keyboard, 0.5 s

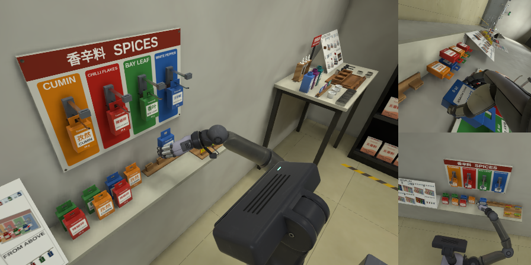R -91 565 672, -65 48 59, -67 0 -74, 54, tips 13 7 105, 17 73 105, 3 73 106, -11 73 102. Base. Camera 1522, 3 58 81, 100 -4 0

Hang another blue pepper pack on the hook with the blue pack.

> d65 r90 w40 e1 x15 thumb -1 0 -1
